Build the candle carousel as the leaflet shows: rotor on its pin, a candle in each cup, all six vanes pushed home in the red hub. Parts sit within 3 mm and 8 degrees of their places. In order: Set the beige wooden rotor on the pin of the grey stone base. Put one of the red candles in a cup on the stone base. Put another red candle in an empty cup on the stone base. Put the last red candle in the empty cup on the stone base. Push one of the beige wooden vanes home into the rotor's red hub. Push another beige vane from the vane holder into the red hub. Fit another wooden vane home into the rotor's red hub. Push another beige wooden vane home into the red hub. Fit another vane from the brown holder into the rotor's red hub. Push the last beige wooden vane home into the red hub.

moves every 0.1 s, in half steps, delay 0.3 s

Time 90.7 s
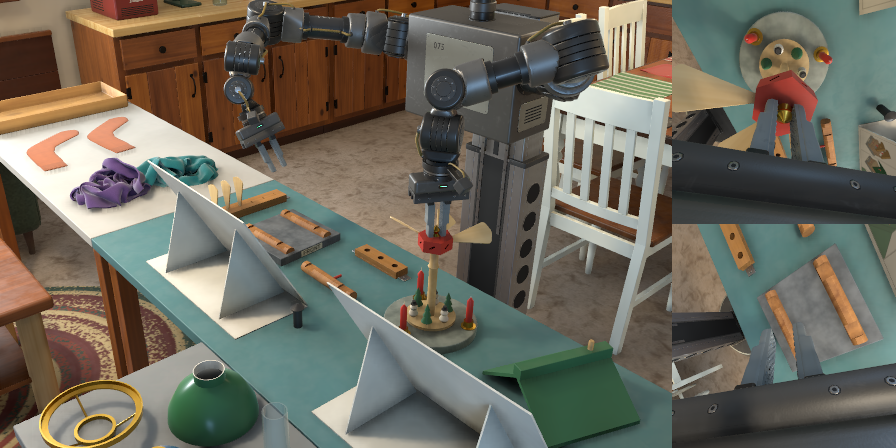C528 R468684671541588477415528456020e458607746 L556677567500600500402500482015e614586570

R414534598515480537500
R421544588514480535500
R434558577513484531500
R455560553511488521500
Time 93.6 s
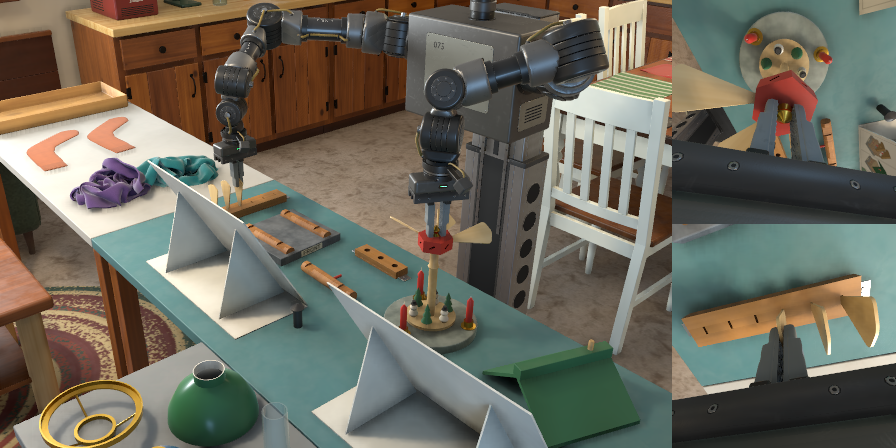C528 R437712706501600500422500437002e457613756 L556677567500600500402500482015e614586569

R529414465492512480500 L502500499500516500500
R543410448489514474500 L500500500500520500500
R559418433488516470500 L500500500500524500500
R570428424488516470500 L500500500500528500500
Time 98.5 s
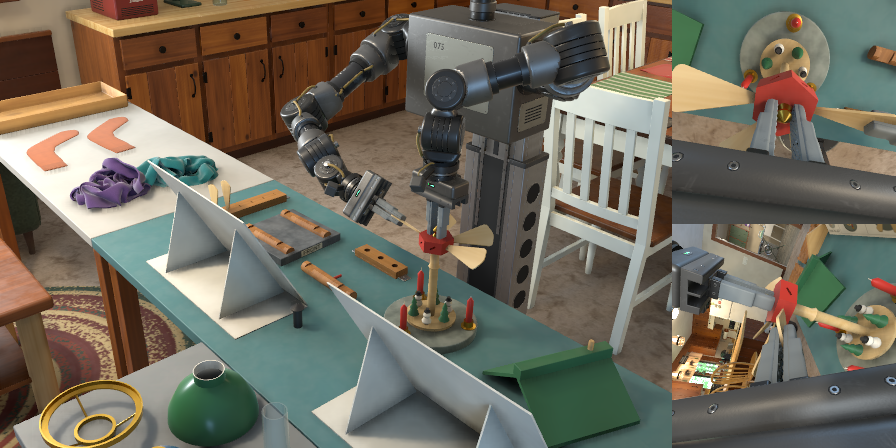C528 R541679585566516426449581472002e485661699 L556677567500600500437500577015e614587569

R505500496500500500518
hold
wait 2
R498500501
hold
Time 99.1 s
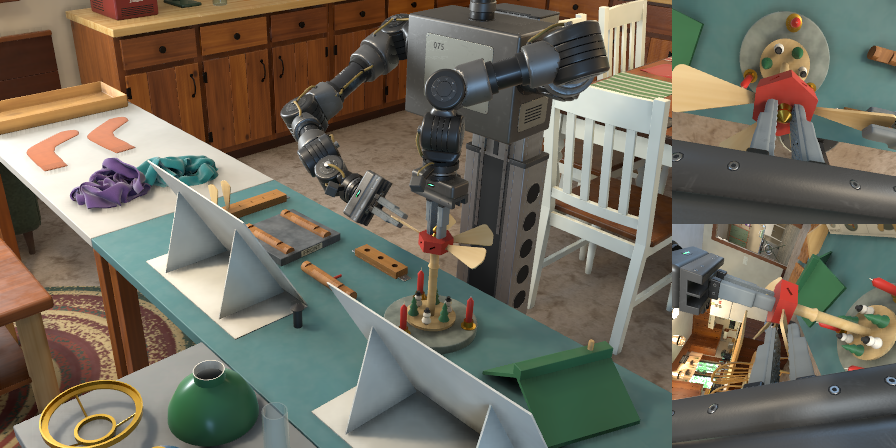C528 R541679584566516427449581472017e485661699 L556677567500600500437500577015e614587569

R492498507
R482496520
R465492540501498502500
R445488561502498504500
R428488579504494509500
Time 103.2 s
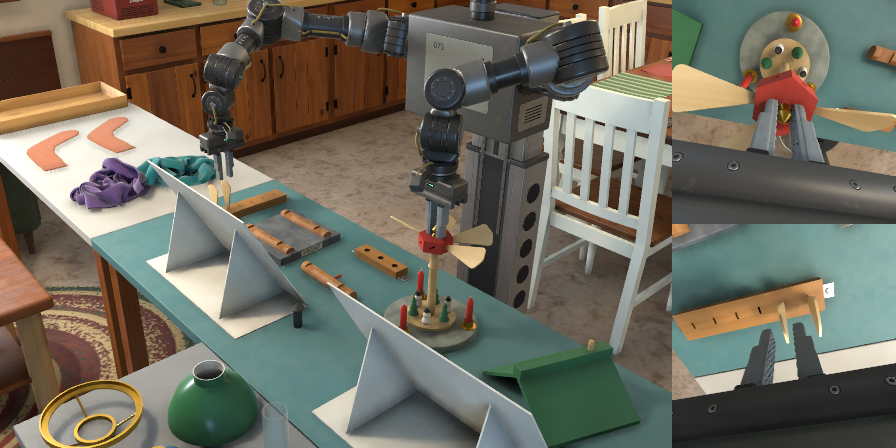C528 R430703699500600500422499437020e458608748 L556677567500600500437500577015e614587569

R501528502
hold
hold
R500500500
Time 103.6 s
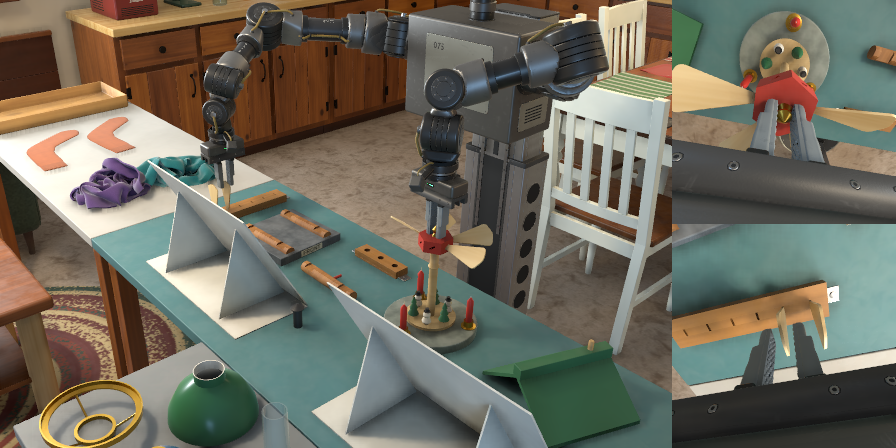C528 R430710699500600500422500437020e458612746 L556677567500600500437500577015e614587569

R500500500500500500480
hold
R500500500
hold
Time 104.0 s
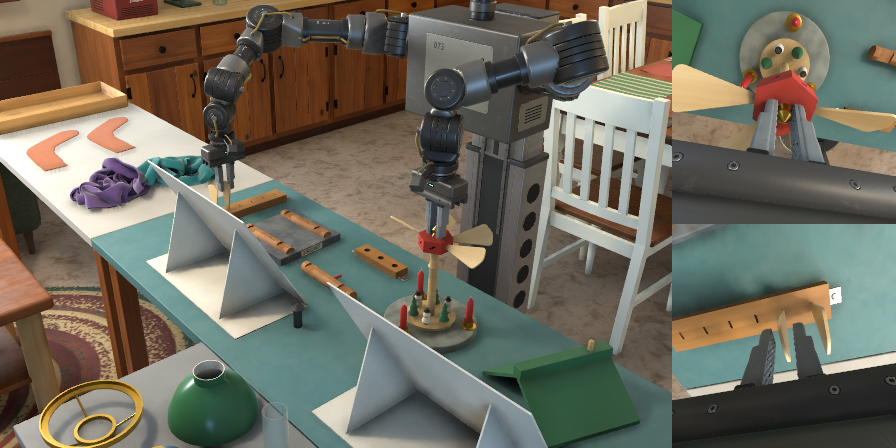C528 R430712699500600500422500437020e457613746 L556677567500600500437500577015e614587569

hold
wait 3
R500484500 L500500500500502500500
R502464499499500498500 L500500500500504500500
R506440493498502494500 L500500500500508500500
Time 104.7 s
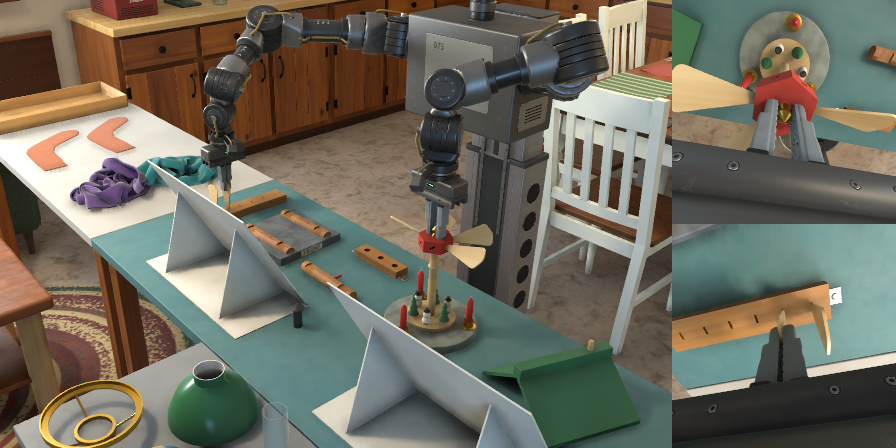C528 R430712699500600500422500437002e457613746 L556677567500600500437500577015e614587569

R515424483495506489500 L500500500500512500500
R531412466492512480500 L500500500500516500500
R547410451489514474500 L502500499500520500500
R563418438488516470500 L502500499500522500500
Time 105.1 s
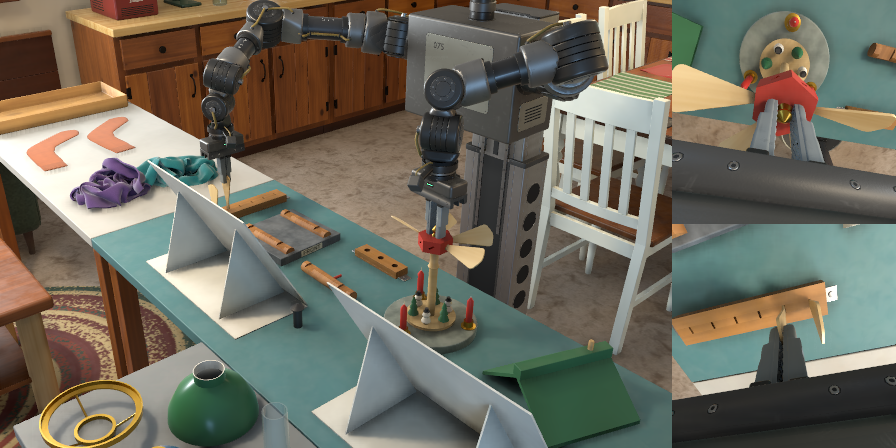C528 R430704698502600499422501438002e458610747 L556678567500600500439500580015e614587569

R575430430490516470500 L500500500500526500500
R588442423489518468500 L500500500500530500500
R591452422487516469500 L500500500500532500500
R593462421487518469500 L500500500500534500500
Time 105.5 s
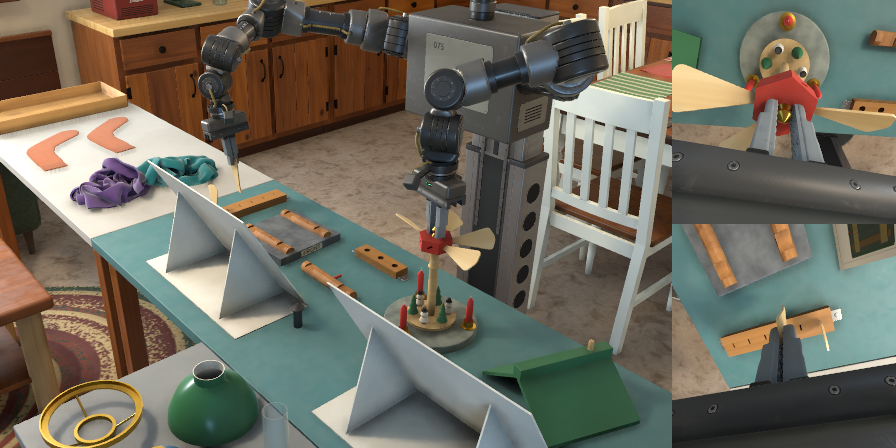C528 R440688689517598491417510445002e459603746 L556678567500600500451500587015e614586570

R594468418485518469500 L501500502500536500500
R596474418487518469500 L501500502500536500500
R596480418485518469500 L500500500500536500500
R598484417487518469500 L500500500500536500500e502510495
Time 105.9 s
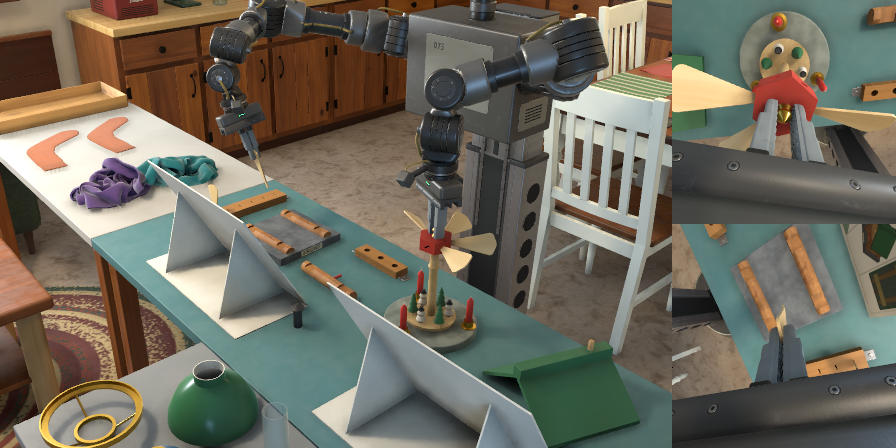C528 R457679674535592481414523454002e459603743 L556678567500600500471500596015e613586570

R597486415485518469500 L500500500500536500500
R594488414485518469500 L500500500500536500500
R594490414485518469500 L502500499502534499500
R594494412485518467500 L500500500500532500500
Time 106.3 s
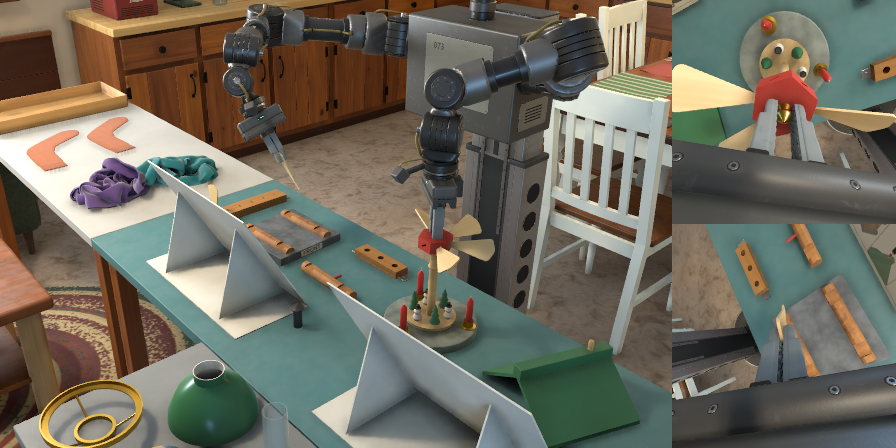C528 R476675658549581468415537461002e458609741 L556678567500600500495500600015e613585570

R592496413485518467500e507568474 L500500500500528500500
R591500411485520467500 L500500500500526500500
R589500412485520469500 L500500500500522500500
R590504409486520467500 L500500500500518500500
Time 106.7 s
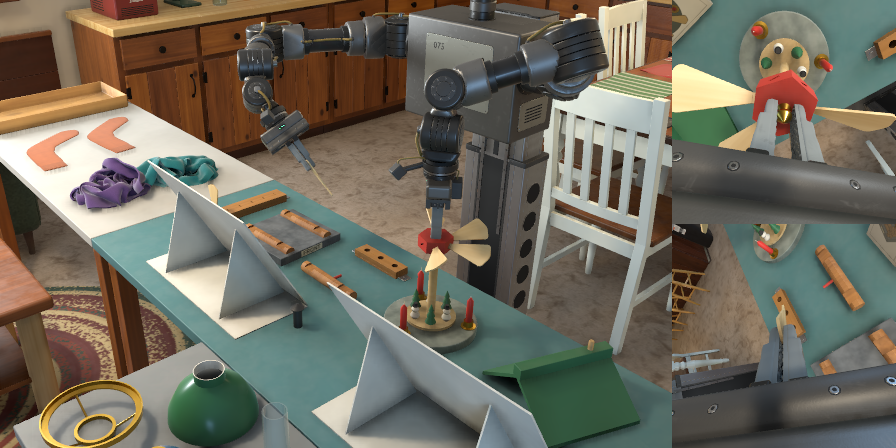C528 R494673641560566456420550467002e458621737 L556678567500600500517500598015e614586570

R588504408486520467500 L501500502500514500500
R583508408485520467500 L500500500500510500500
R581510407485520467500 L500500500500508500500
R575512404485520467500
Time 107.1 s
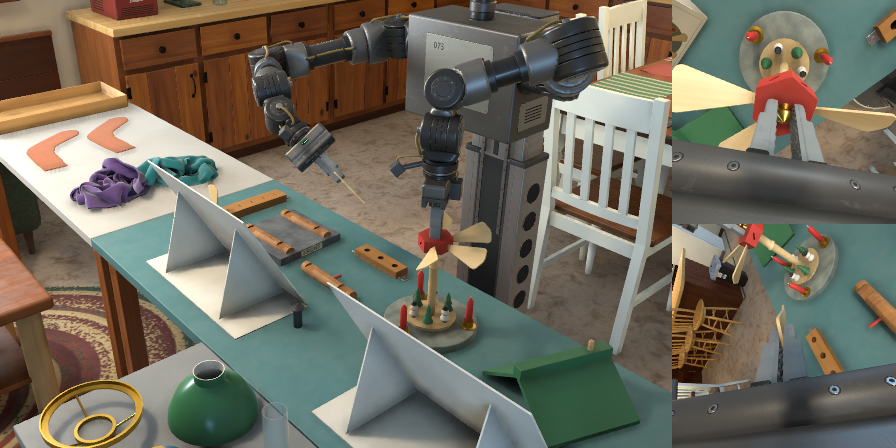C528 R511673624566549443429564471002e461635729 L556678567500600500531500595015e613585570

R570514402485522469500
R563518405487520473500
R554518415490516476500
R541516436494510485500
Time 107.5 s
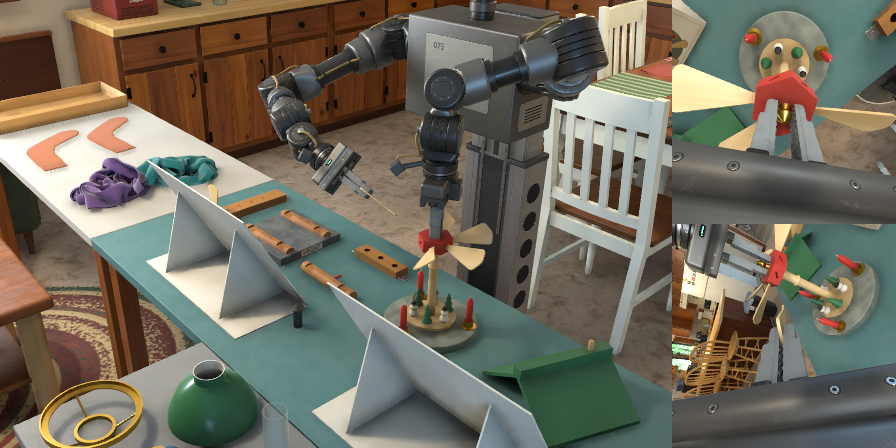C528 R526674606567528431440575473002e469651719 L556678567500600500535500594015e613585570

R528512458
R515506479 L501500502
hold
hold
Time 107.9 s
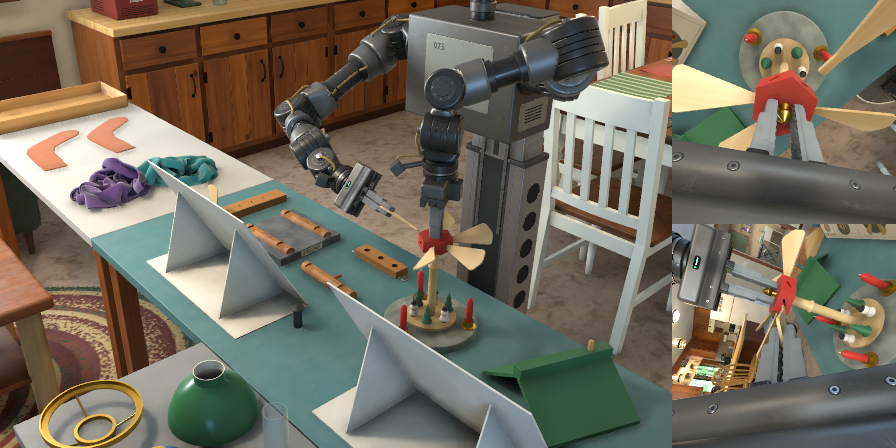C528 R536677591564515425449581473002e480663708 L556678567500600500535500594015e613585570

hold
hold
hold
R501500502
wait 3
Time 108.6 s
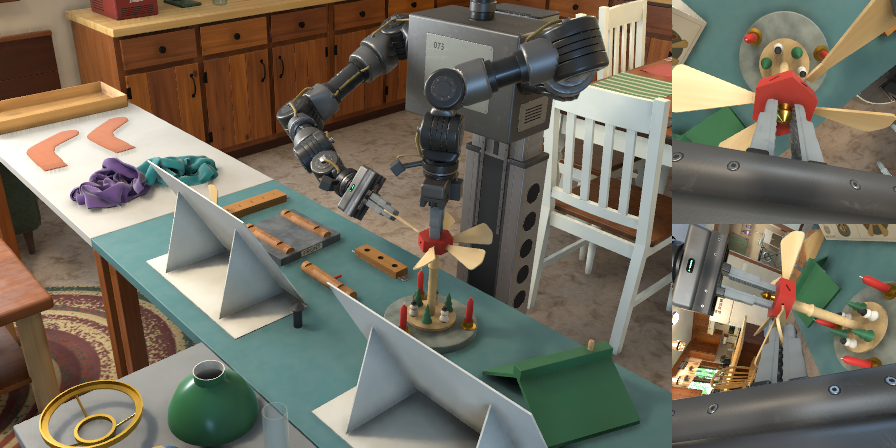C528 R537678590563515424448581473002e482664705 L556678567500600500535500594015e613585570

R505500496
R510502492
R513502488
R510502487
R511502485500496500500
R513502479501494502500
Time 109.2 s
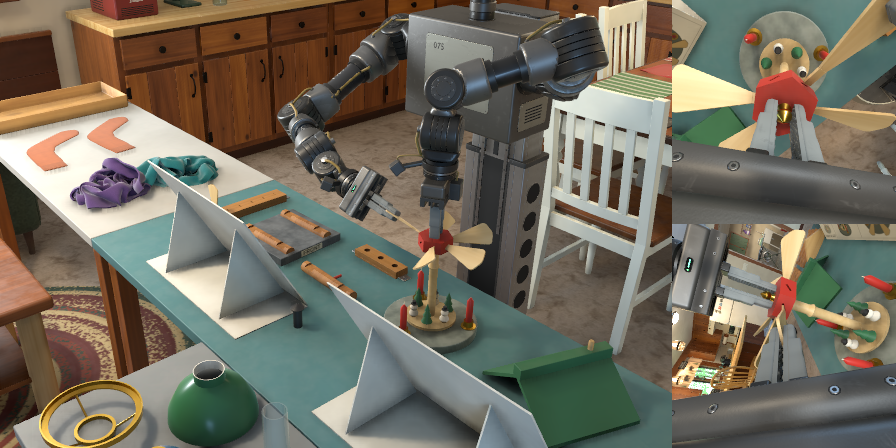C528 R538678589563515424448581473002e483664705 L556678567500600500535500594015e613585570

R516502476501494502500
R513502479503494501500 L502500499
R506500489 L502500499
R503500497
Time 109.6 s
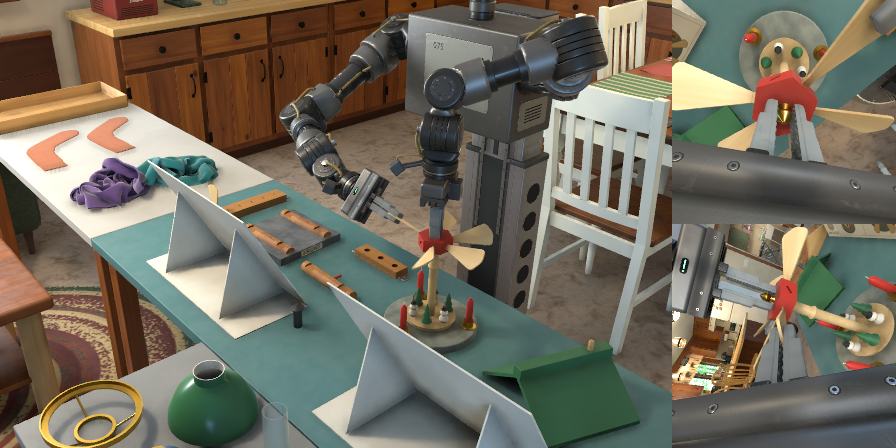C528 R540678586565516426449581472002e485663702 L556678567500600500535500594015e613585570

hold
L496500502
hold
R503500497500500500518
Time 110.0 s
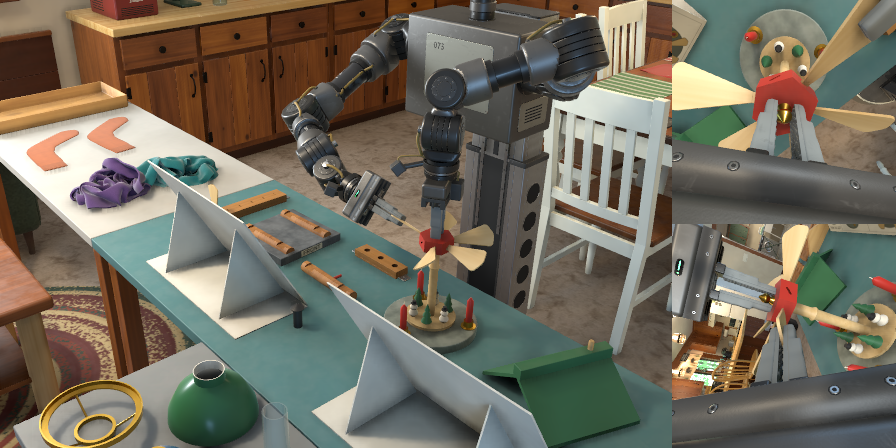C528 R541678585567516428449581472002e486662698 L557677567500600499535500594015e614585570

L497500503
hold
R504500498
R498498505
R486496519
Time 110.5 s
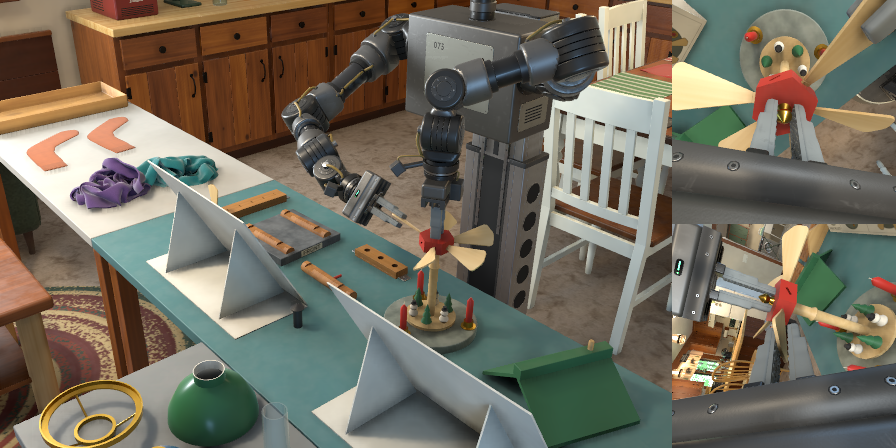C528 R540679584567516427449581472017e486662698 L556677567500600500535500594015e613585570

R462492539501500502500
R442488560502498504500
R427488575504494509500
R418494585508488519500
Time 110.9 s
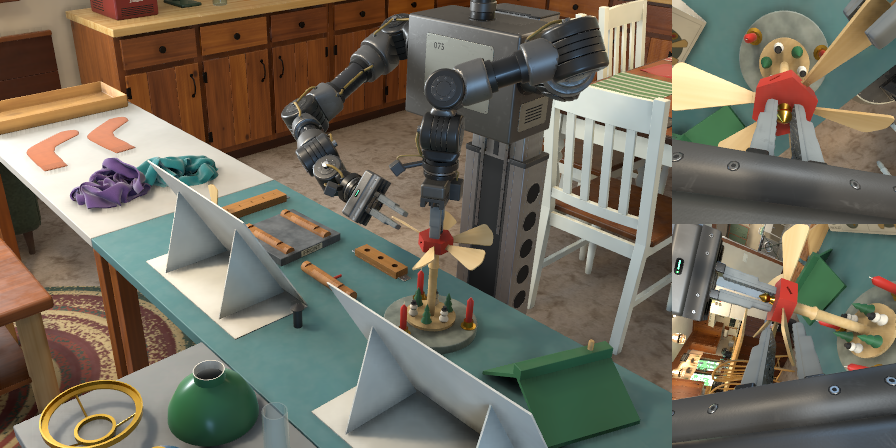C528 R540678585567516428449581472020e485662700 L556677567500600500535500594015e613585570

R411500588511484528500
R409502589513482531500
R406504588514480533500
R404506589514480533500
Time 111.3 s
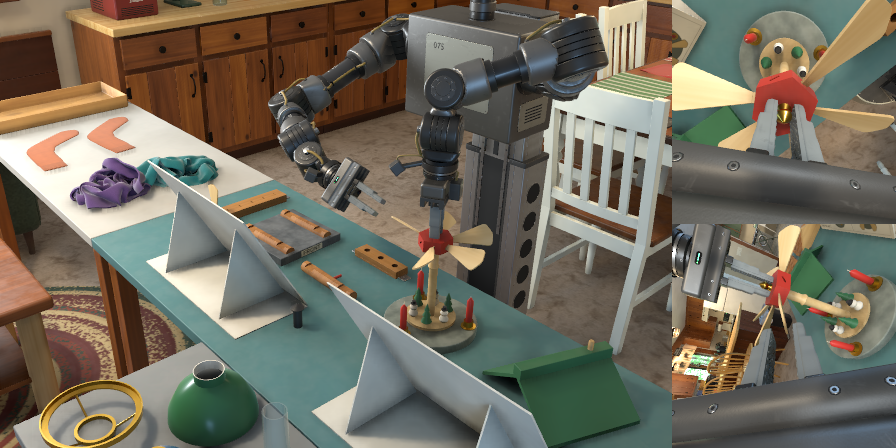C528 R527677599568522430445579472020e475657711 L556677567500600500535500594015e613585570

R404506587514480533500
R402506588514482533500
R402506588514480533500
R402508588514480533500
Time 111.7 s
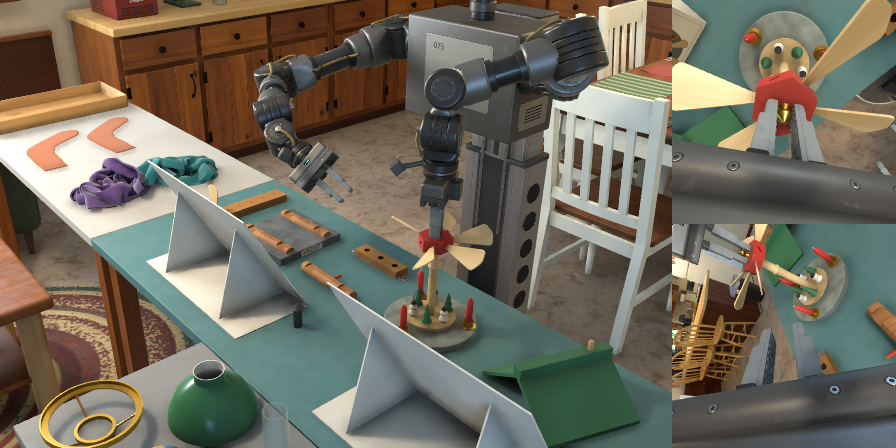C528 R509677616569542441433568471020e465641721 L556677567500600500535500594015e613585570

R402508588514480533500
R400510588514480535500
R400510588514480535500
R399512586514480535500
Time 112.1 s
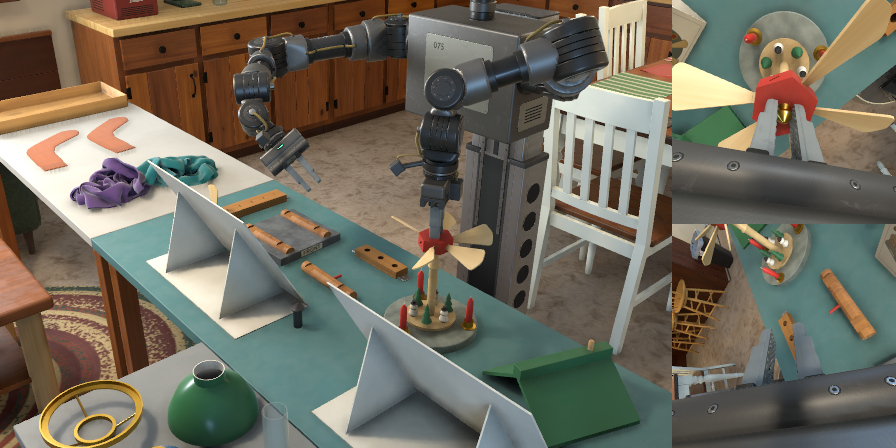C528 R491679632564561453423555467020e460626728 L556677567500600500535500594015e613585570

R397514587514482535500
R397514587515482537500
R397516587515480537500e510440498
R397516587515480537500e509452496
